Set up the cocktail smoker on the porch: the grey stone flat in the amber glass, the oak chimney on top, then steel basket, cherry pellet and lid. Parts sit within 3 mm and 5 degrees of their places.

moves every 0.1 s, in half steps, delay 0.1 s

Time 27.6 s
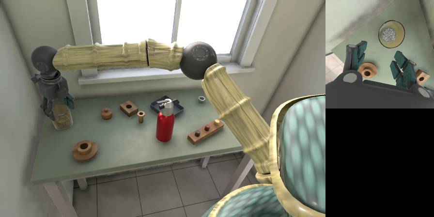C542 R410648404490599506557500582073e533579397

R572516432508480518500
R574520434508482518500
R570524436508484516500
R560526442506486512500
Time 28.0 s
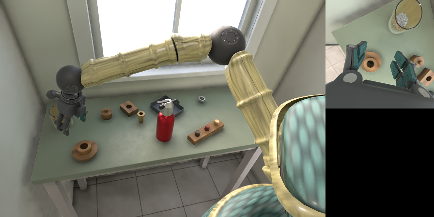C542 R425652391475596513545500589073e553568403

R549526451502490508500
R535524467500496504500
R521518477500498500500
R510510488
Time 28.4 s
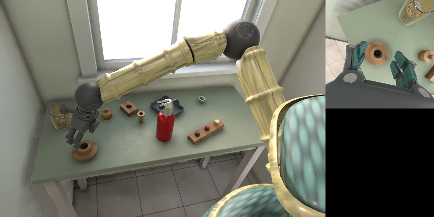C542 R435657381469594514540500592073e562563404

hold
hold
hold
hold
hold
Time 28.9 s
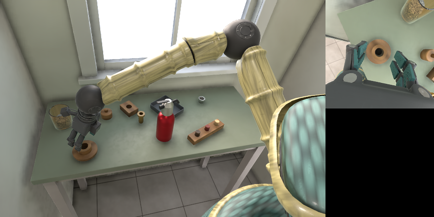C542 R436658381469594513540500592073e562562404

hold
hold
R498500498
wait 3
R496516502500500500496
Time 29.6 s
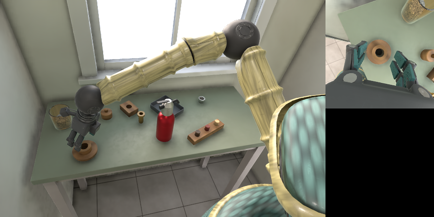C542 R435658380470594513540500592073e562563404

R490534506
R486546508
R486546506
R490538504
